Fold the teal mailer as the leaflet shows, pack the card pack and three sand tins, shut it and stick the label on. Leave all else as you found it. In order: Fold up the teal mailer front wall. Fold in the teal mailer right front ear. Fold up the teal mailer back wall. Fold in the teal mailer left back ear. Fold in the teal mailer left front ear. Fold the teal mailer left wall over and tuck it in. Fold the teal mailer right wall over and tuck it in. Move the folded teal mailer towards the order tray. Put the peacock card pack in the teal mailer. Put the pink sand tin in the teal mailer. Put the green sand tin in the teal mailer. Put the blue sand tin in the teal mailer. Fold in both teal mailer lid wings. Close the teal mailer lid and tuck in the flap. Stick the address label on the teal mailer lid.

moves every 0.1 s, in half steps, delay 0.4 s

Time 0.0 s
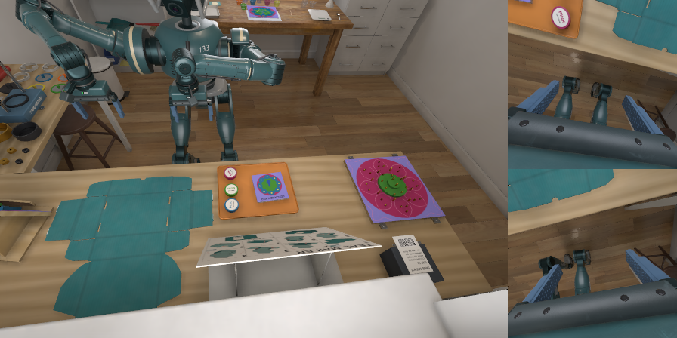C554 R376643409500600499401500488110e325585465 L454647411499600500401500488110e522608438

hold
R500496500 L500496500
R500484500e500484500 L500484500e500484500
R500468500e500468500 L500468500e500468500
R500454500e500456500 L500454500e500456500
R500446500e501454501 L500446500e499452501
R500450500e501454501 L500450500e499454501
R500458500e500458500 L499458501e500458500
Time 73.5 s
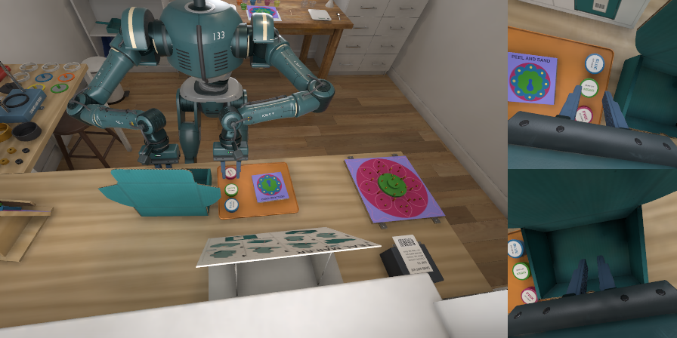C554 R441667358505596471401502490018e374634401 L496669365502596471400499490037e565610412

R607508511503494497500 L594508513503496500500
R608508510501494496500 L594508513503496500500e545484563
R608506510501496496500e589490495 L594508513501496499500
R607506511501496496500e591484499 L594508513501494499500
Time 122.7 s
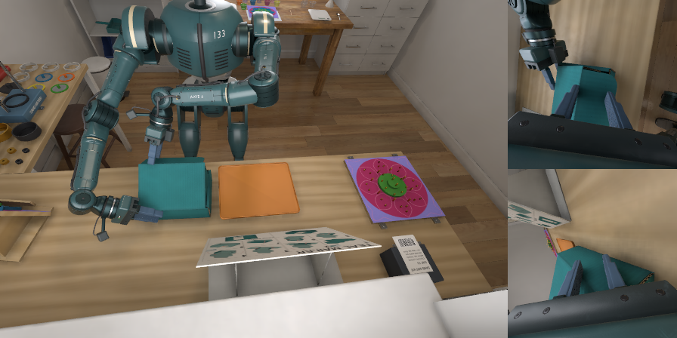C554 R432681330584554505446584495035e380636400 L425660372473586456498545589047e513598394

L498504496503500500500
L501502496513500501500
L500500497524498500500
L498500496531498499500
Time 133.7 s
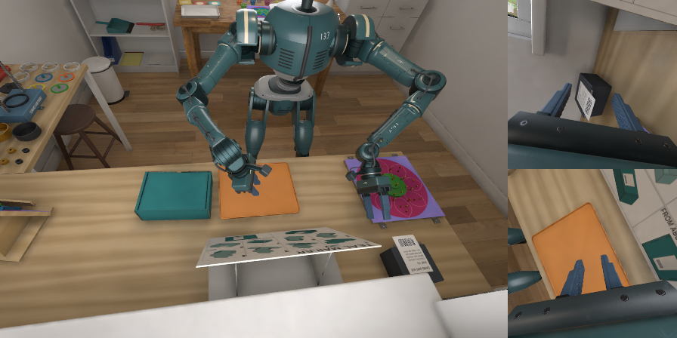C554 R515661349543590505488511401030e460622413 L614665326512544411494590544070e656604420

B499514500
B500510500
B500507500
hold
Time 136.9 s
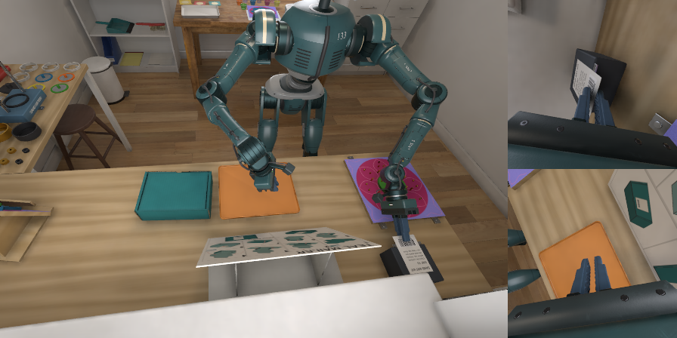C554 R528661351543590505488511401000e471622414 L634676313512544411495590543005e659613417

L500508500
L501496493
L502484483
L503472470
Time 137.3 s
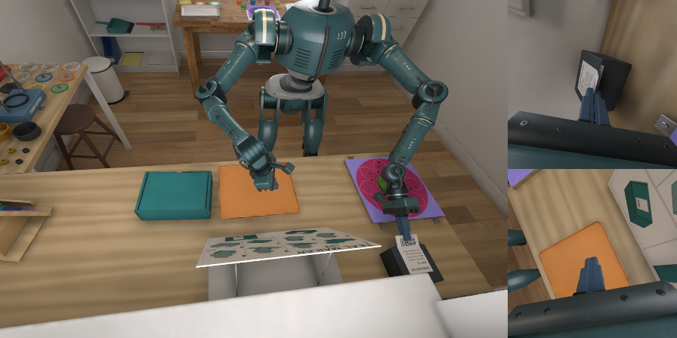C554 R528661351543590505488511401000e471622414 L634675312512542410495591541000e660613417

L503468467
L504464466
R503500500 L504464466
R514502497 L504460463
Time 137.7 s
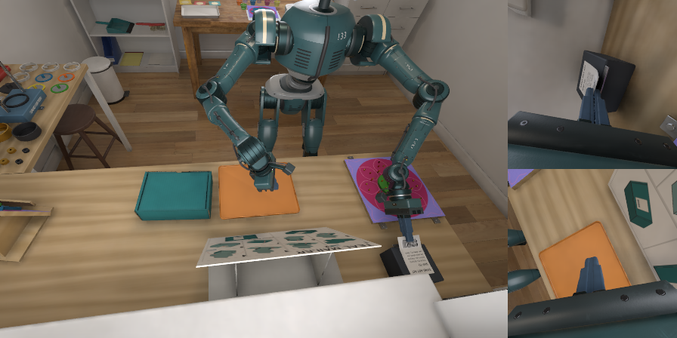C554 R528661350543590505488511401000e471622414 L635672309512544411495590543000e658611416

R529502492 L504456463
R539502490 L506454462
R544500491 L506454464
R545502490500502500500 L502452477e480470492
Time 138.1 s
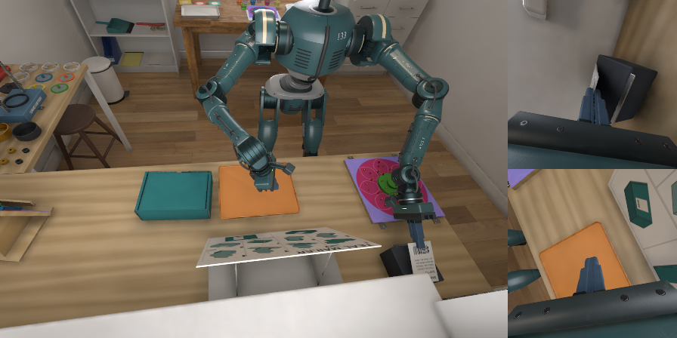C554 R529661350543590505488511401000e472622414 L636664302511544411495590544000e654607414

R545502490 L498450493e499462499
R545502490 L487458520e524458509
R542500490 L474470546
R528500493 L452484567500502500500
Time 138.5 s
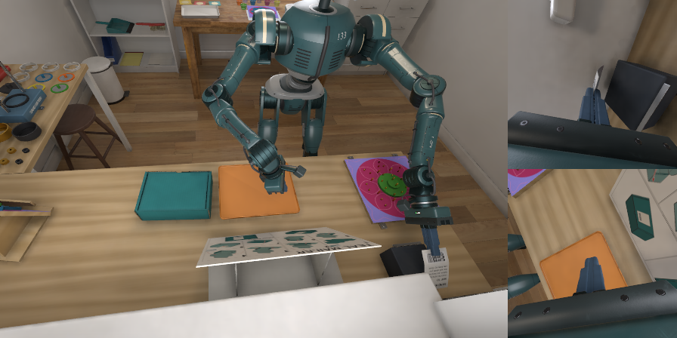C554 R538661348543590505488511401000e478622411 L637654295511544411495590544000e648602411

R513500495 L434498578
L425504581499504501500
L425506581e514488508
R501500501 L425506581499502499500e503490503
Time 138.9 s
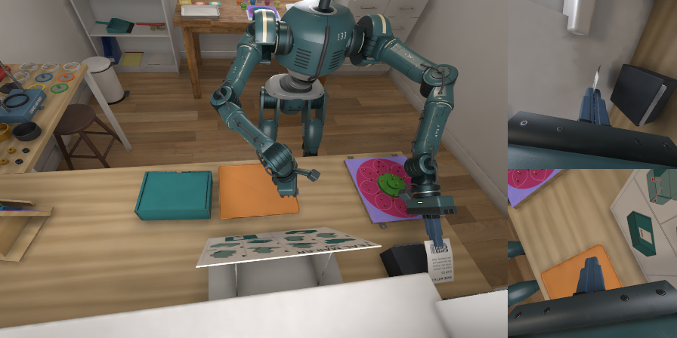C554 R546661346543590505488511401000e485622408 L631647303511544411495590544000e655594414

L424506582499502499500e496494499
L424508582500502500500e488496495
L425506581500502500500
L423506581500504500500
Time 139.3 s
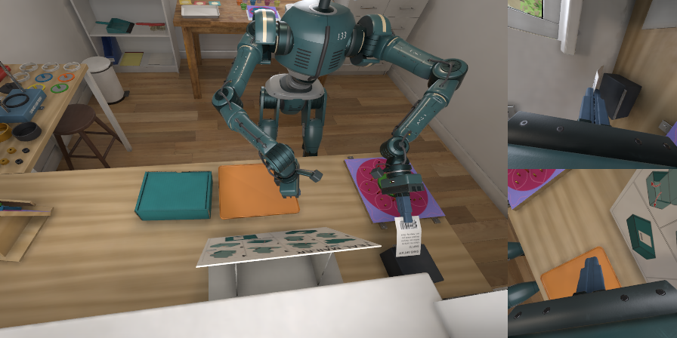C554 R547661346543590505488511401000e485622408 L616648320509543410496590543000e659592416

L423506581
L425506581499502501500e458504483
L425508581
L425506581500502500500
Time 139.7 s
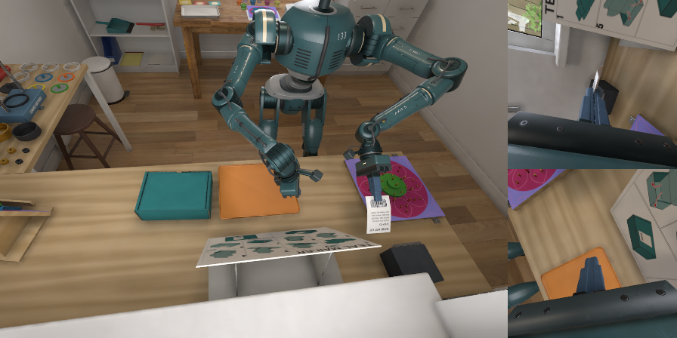C554 R547661346543590505488511401000e485622408 L600649337507543410497590543000e656592415

L424506582500504500500
L425506581e434512483
L431506575499502499500
L457504547
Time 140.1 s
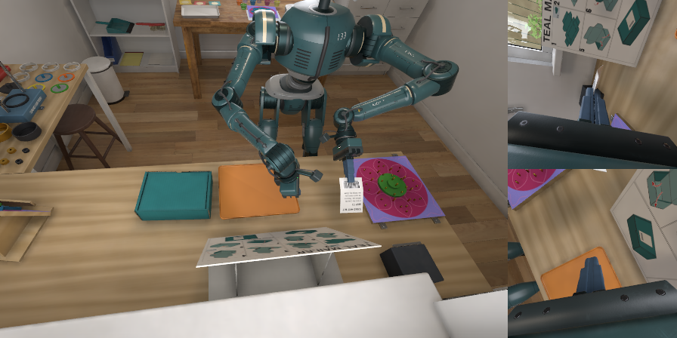C554 R547661346543590505488511401000e485622408 L584650354506542410497591542000e647593411

L484502518
hold
hold
hold
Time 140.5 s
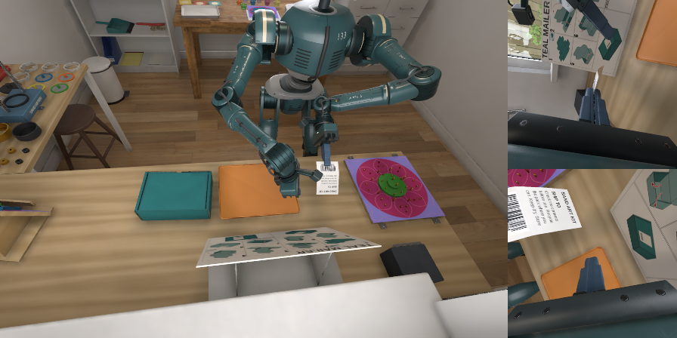C554 R546661346543590505488511401000e485622408 L570651368505541409498591541000e635596408

hold
B500499500
B500497500
B500495500
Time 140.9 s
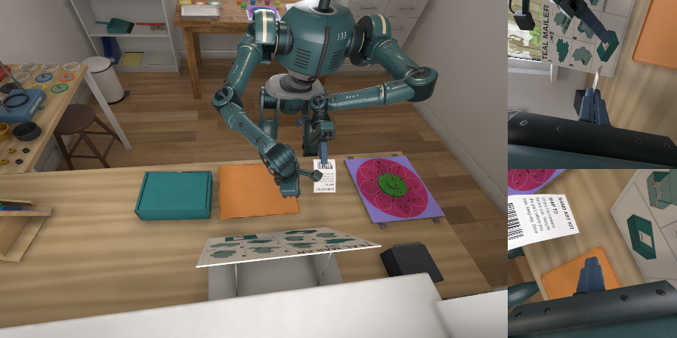C554 R547661346543590505488511401000e485622408 L570651369505542409498591542000e634596408

L500500500 B500492500
B500489500
B500486500
B500483500
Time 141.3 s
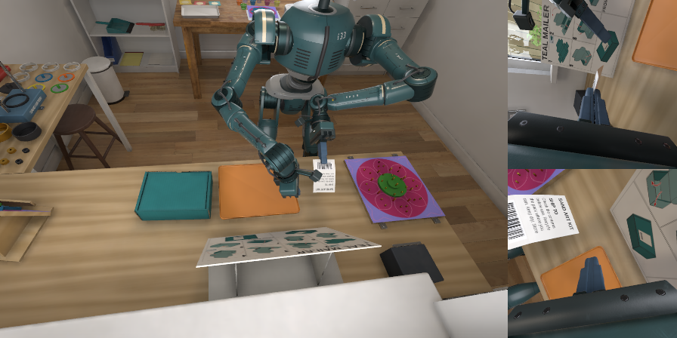C554 R546661346543590505488511401000e484622408 L569651368505542409498591542000e633596408

B500481500
B500479500
B500476500
B500474500
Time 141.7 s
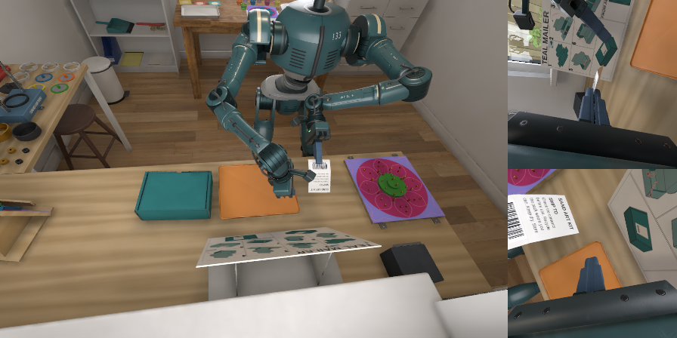C554 R540661346543590505488511401000e479622407 L564651368505542409498591542000e628596408

B500472499
B500470499
B500467500
B500466500
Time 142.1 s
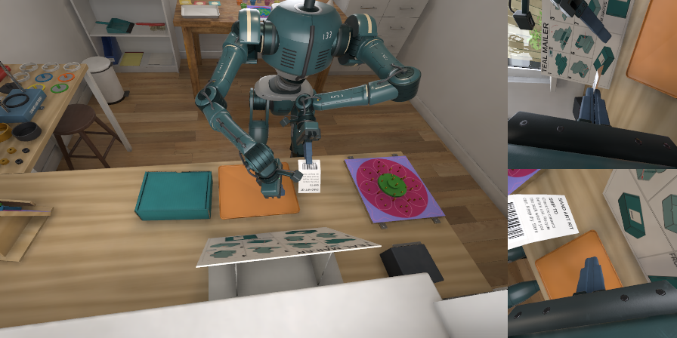C554 R530661345543590505488511401000e469622407 L554651367505542409498591542000e618596407

B501464500
B501463500
B500462500
B500461499
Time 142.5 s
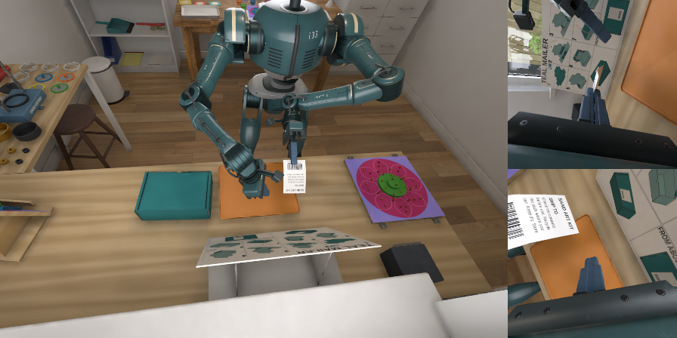C554 R516661344543590505487511401000e455622406 L540651367504542409498591542000e605596406

B500460499
B500459500
B500459500
B500459500
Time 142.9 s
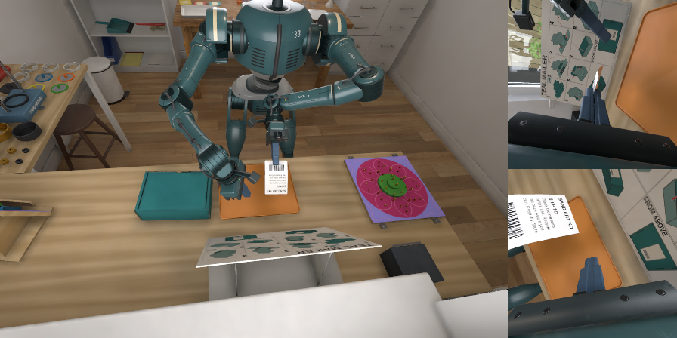C554 R500661343543590505487511401000e439622405 L524651365504542409498591542000e589596405

B500459500
B500459500
B500460500
B500460499
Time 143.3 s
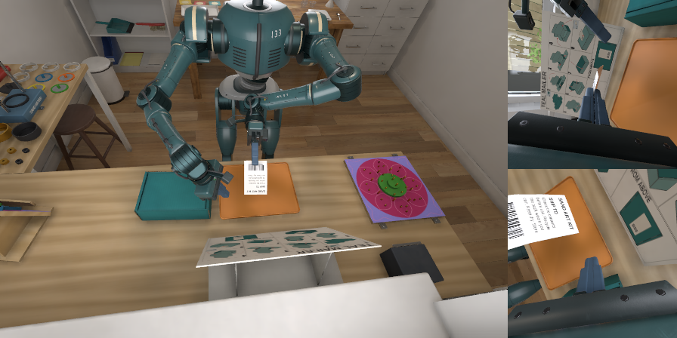C554 R483661342543590505487511401000e422622404 L507651364504542409498591542000e571596404

B500460499
B501461500
B501463500
B500464500
